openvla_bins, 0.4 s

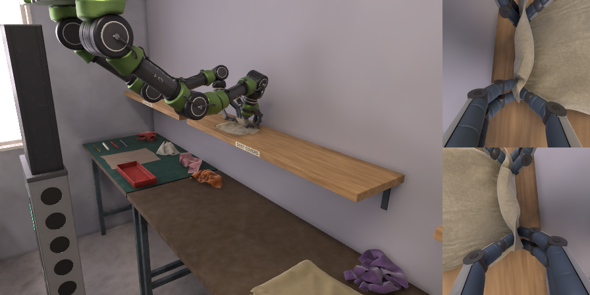R 151 -106 1602, 24 56 80, 70 -67 26, 2, tips 0 -9 144, 12 9 145, -12 10 146. L 78 -141 1704, 61 75 26, -70 66 -26, 0, tips 0 7 144, 12 -9 147, -12 -7 146. Base. Camera 1607, 0 -94 -33

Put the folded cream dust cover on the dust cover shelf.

131 123 129 128 128 128 1 128 125 129 128 130 129 128 130 128 132 123 128 128 128 128 0 128 133 130 128 123 129 128 123 129 128 128 128
